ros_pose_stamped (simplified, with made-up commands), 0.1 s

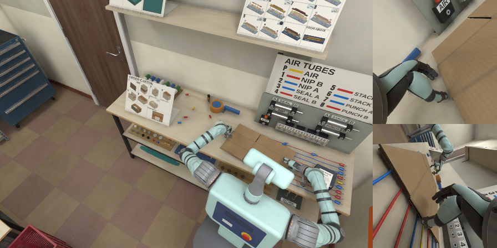R 545 -87 40, 45 30 -84, 3 94 35, 50, tips 13 8 105, 18 70 106, 3 71 105. L 557 356 13, 4 -7 -100, -100 -6 -4, 44, tips 12 -11 105, 18 -67 105, 3 -68 105. Base. Camera -382 -13 1323, 50 40 -77, 59 -81 -4
right_pose: {position: {x: 0.5446, y: -0.0875, z: 0.0403}, orientation: {x: 0.055, y: 0.957, z: 0.172, w: 0.227}}
right_gripper: {position: 0.0497}
right_thumb: {thumb_x: 0.0130, thumb_y: 0.0084, thumb_z: 0.1046}
right_index: {index_x: 0.0178, index_y: 0.0703, index_z: 0.1058}
right_middle: {middle_x: 0.0034, middle_y: 0.0712, middle_z: 0.1053}
left_pose: {position: {x: 0.5571, y: 0.3557, z: 0.0132}, orientation: {x: 0.728, y: -0.685, z: 0.038, w: 0.011}}
left_gripper: {position: 0.0436}
left_thumb: {thumb_x: 0.0124, thumb_y: -0.0114, thumb_z: 0.1048}
left_index: {index_x: 0.0177, index_y: -0.0672, index_z: 0.1051}
left_middle: {middle_x: 0.0034, middle_y: -0.0679, middle_z: 0.1050}
base: {forward: 0.0000, left: 0.0000, turn_left: 0.000}

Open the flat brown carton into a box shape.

right_pose: {position: {x: 0.5446, y: -0.0822, z: 0.0307}, orientation: {x: 0.055, y: 0.957, z: 0.172, w: 0.226}}
right_gripper: {position: 0.0503}
right_thumb: {thumb_x: 0.0132, thumb_y: 0.0078, thumb_z: 0.1046}
right_index: {index_x: 0.0178, index_y: 0.0705, index_z: 0.1058}
right_middle: {middle_x: 0.0034, middle_y: 0.0711, middle_z: 0.1053}
left_pose: {position: {x: 0.5569, y: 0.3531, z: 0.0125}, orientation: {x: 0.728, y: -0.685, z: 0.042, w: 0.011}}
left_gripper: {position: 0.0438}
left_thumb: {thumb_x: 0.0125, thumb_y: -0.0111, thumb_z: 0.1048}
left_index: {index_x: 0.0177, index_y: -0.0677, index_z: 0.1052}
left_middle: {middle_x: 0.0034, middle_y: -0.0678, middle_z: 0.1055}
base: {forward: 0.0001, left: -0.0001, turn_left: 0.000}
